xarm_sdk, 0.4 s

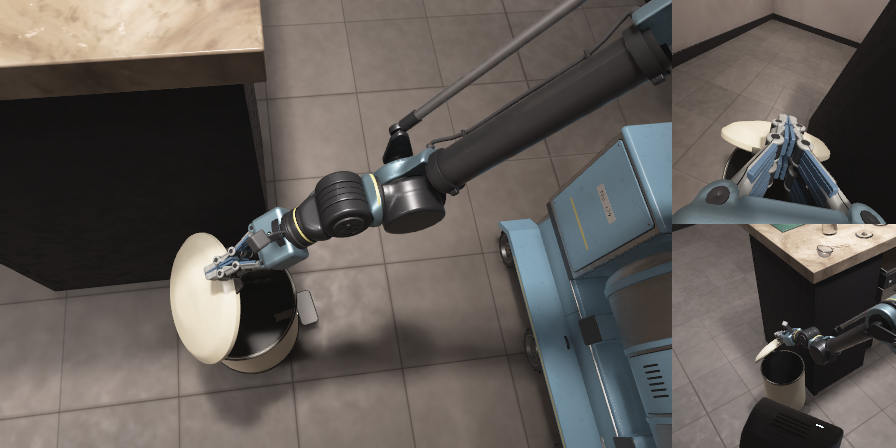R 158 988 584, -16 81 -56, 98 20 0, 0. Camera -91 874 1427, 35 -10 -93, -13 -99 6
arm.set_servo_cartesian([158.0, 988.4, 583.6, 179.8, -55.7, 101.7])
arm.set_gripper_position(0)

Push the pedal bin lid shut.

arm.set_servo_cartesian([159.4, 982.5, 587.3, 179.8, -55.5, 101.7])
arm.set_gripper_position(248)
